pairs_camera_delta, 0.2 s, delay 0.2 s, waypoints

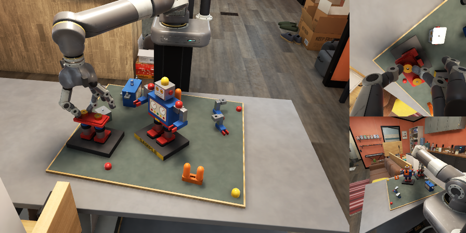R -314 -25 985, -5 80 60, 77 -36 53, 20, tips 0 -23 176, 30 94 176, 0 21 178, -30 94 176. Base. Camera 752, 5 -80 -60

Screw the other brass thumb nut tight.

position x=+0 y=+0 z=+0 rotation rx=-0.5 ry=+8.6 rz=+6.6 grip=-14 thumb thumb_x=+0 thumb_y=+1 thumb_z=+0 index index_x=+0 index_y=+0 index_z=+0 middle middle_x=+0 middle_y=-2 middle_z=-1 | base forward=+0 left=+0 turn_left=+0.0
